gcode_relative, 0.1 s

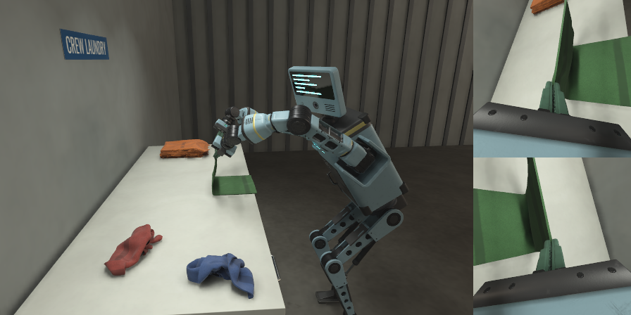R 705 -272 1029, 48 50 -72, 83 1 56, 3. L 705 -1 1024, 42 -64 -64, -83 1 -55, 3. Base. Camera 679 1553 1489, -5 -95 -29, -100 6 -2

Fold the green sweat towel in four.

T1 G91 G1 X11.9 Y-0.7 Z-2.5 A-0.1 B0.7 C-0.1 S0.0
T2 G91 G1 X11.7 Y-0.3 Z-2.1 A-0.1 B1.5 C0.0 S0.0
